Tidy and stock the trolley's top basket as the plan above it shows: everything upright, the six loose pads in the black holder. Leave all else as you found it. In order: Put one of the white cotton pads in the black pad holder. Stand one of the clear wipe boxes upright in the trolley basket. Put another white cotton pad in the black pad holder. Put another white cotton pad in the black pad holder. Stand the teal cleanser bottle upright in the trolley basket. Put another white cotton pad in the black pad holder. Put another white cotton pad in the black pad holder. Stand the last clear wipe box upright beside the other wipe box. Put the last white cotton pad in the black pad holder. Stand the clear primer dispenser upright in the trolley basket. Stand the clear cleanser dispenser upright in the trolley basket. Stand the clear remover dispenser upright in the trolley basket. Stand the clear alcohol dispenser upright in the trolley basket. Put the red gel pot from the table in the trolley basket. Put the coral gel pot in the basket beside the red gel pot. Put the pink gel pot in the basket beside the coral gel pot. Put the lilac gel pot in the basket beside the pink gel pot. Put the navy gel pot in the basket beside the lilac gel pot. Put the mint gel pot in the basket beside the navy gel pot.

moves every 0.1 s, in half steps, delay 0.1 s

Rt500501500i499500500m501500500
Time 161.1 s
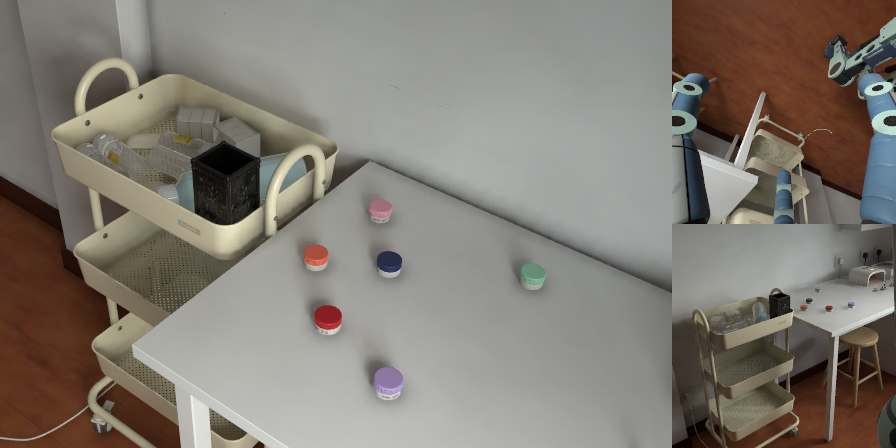C539 R419668351501600500415501553142t500418647i571541647m429541647e353551368

R496500509500502500500t500512500i490494500m510494500
R486498524500504500500
R474494549500510500500t500511499i491495499m509495499
R461492575500514500500t500507499i491495499m509495499
R454492589500516500500t500506500i490495500m510495500
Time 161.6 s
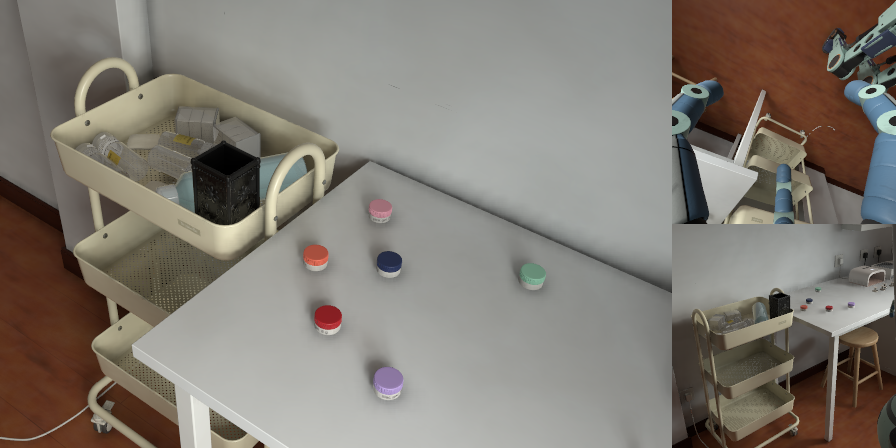C539 R415667359501600500418501558122t500431647i560534647m440534647e349550370

R453492593500518500500t500505500i490494500m510494500
R449492595502520501500t500505500i489494500m511494500
R449490595501520503500t500507500i496497500m504497500
R451490596501518503500t500508500i496497500m504497500
R452492594502518501500t500509500i497498500m503498500
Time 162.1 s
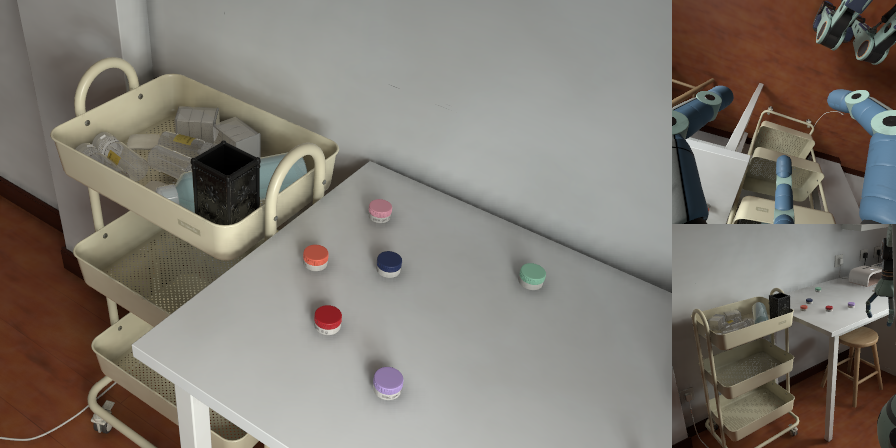C539 R402665384501600499430501571096t500441647i547527647m453527647e337546376

R453492593502518501500t500499500i495497500m505497500
R452490594502518501500t500509500i483490498m517490498
R451490596502518501500t500502500i499500500m501500500
R450492598502520501500t500504500i503502500m497502500
R451492596502520501500
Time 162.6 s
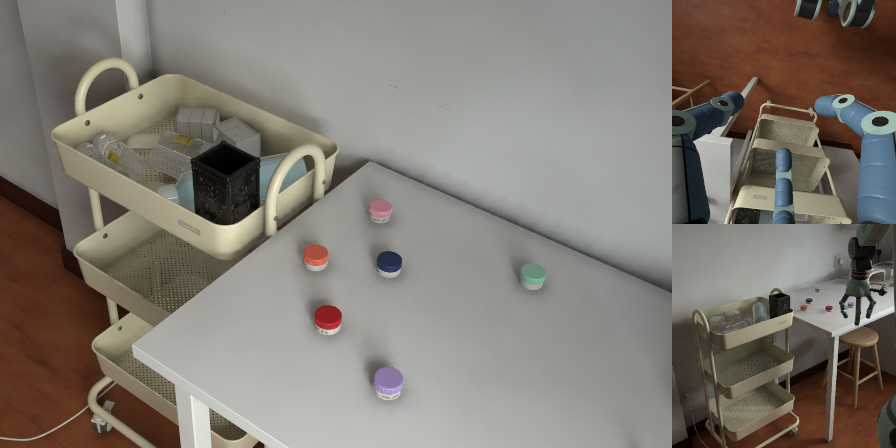C539 R389662410501600499443501582076t500449647i538522646m462522646e329545379

R453492597502518501500
R453492595501518503500
R453492597501518503500
R459492580502516501500
R470494557502512501500
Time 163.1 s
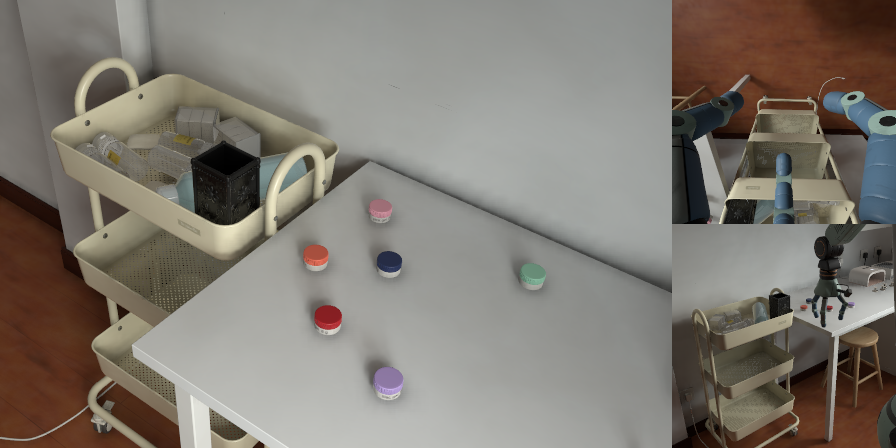C539 R376660436500600499458501591085t500449647i543525646m457525646e329546383

R485498531
R497500512502502501500
R501500503
hold
hold
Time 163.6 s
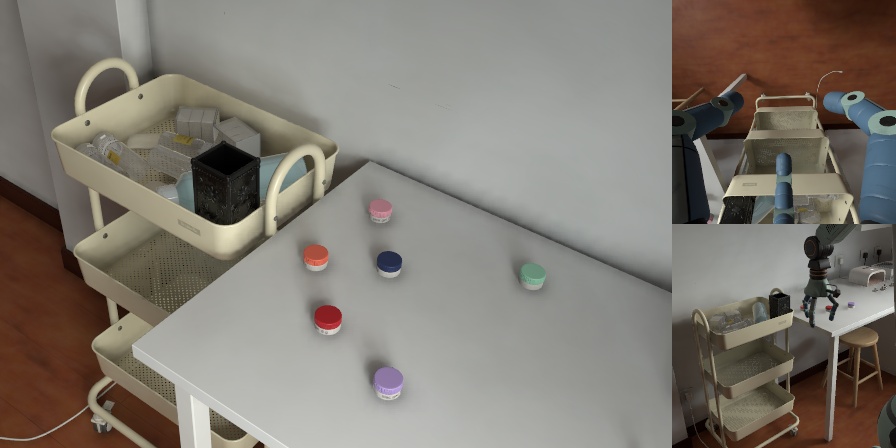C539 R373660442500600500462500592085t500449647i543525646m457525646e329547386

B503500500
B510499500
B519497501
B529496501
B538495501
B546495501
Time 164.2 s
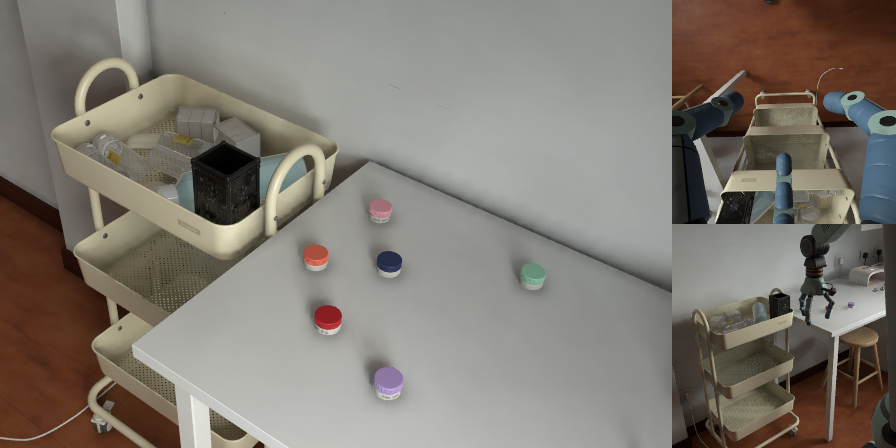C539 R378659447500600500461500592085t500449647i543525646m457525646e334547391

B553494502
B559493502
B563492502
B567492502
B568492502
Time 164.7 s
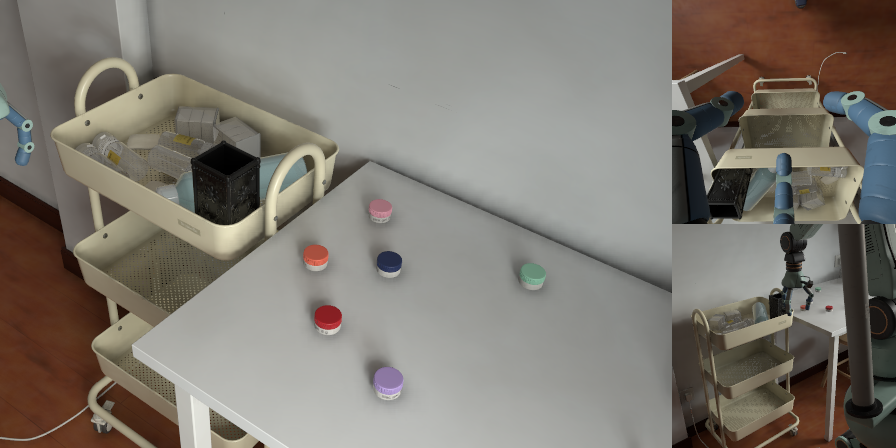C539 R396659471500600500461500592085t500449647i543525646m457525646e352547415

B569492502
B568491502
B565492502
B560493502
B555493502
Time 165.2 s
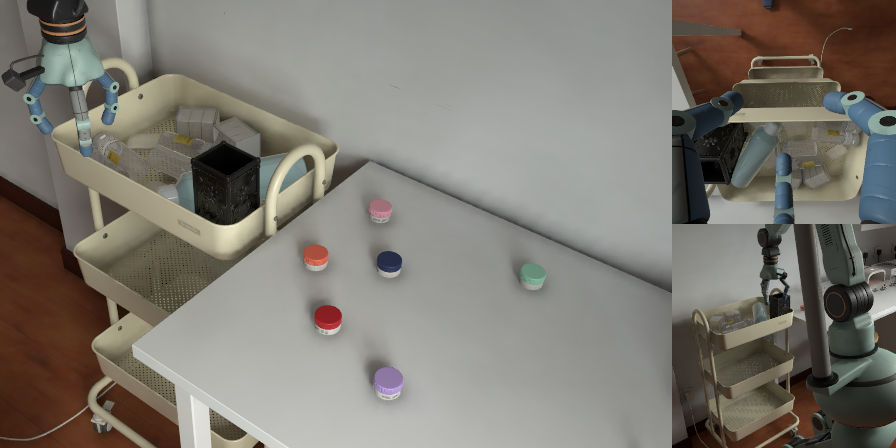C539 R419660501500600500460500592085t500449647i543525646m457525646e375547444

B548494501
B541495501
B533496501
B525497501
B515498500
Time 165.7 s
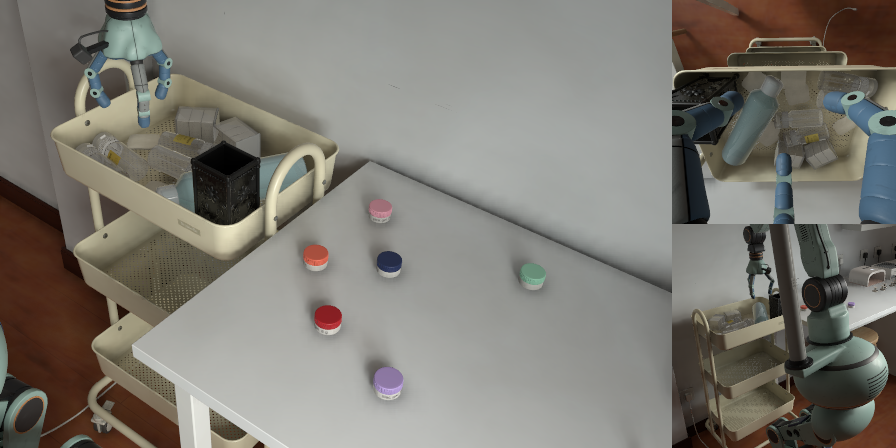C539 R434660521500600500459500591085t500449647i543525646m457525646e391547464

hold
hold
hold
hold
hold
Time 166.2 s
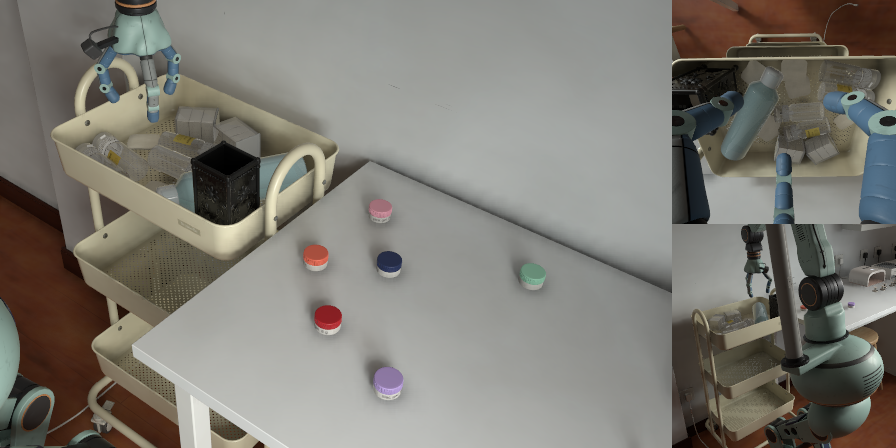C539 R436659523500600500459500591085t500449647i543525646m457525646e393547466

hold
hold
R498506508500498500500t500507500i494496500m506496500
R496514518500496500500t500512500i490494500m510494500
R490524529500492500500t500512500i490494500m510494500
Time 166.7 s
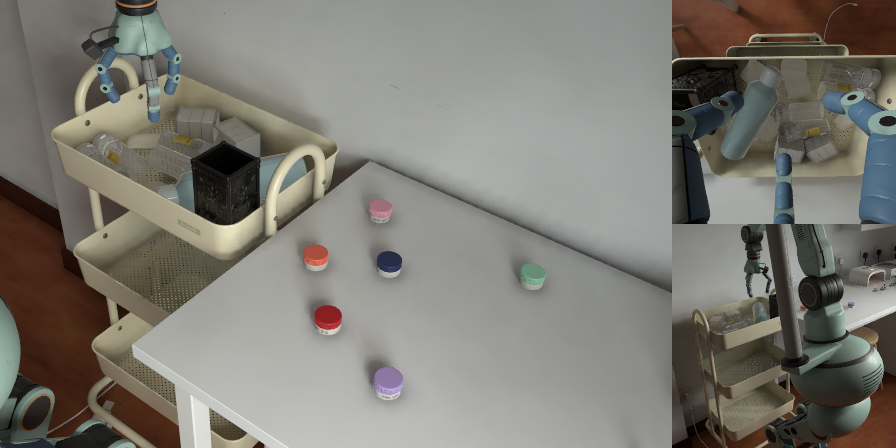C539 R436660524500600500459500591083t500451647i543525646m457525646e393547467

R488528539500488500500t500512500i490494500m510494500
R487532545500486500500t500512500i490494500m510494500
R487536545500486500500t500512500i490494500m510494500
R486536547502488501500i490494500m510494500
R486536547502488501500t500507497i491495497m509495497
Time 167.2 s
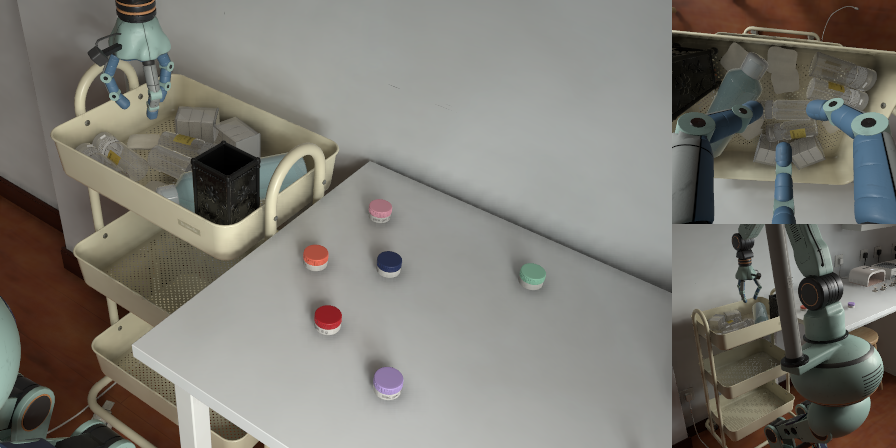C539 R433668534500600499450501586046t500470647i527515647m473515647e397551476

R487534545501486498500t500504500i497498500m503498500
R485534544500486500500t500508498i492495497m508495497
R487536545502488501500t500515494i483490491m518490491
R486536547502488501500t500502499i496498499m504498499
R486536547500486500500t500494503i506504504m494504504
